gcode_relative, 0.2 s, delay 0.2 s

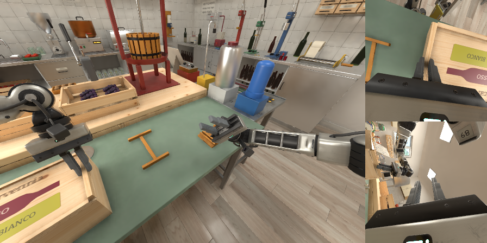R 401 -69 225, -31 77 55, -11 -61 79, 28. L 308 287 128, -28 -24 -93, -65 76 1, 11. Base. Camera 126 1 453, 78 1 -63, 1 -100 0

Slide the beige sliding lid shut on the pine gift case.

T2 G91 G1 X0.0 Y0.4 Z-0.3 A-0.2 B-0.2 C-0.1 S26.2
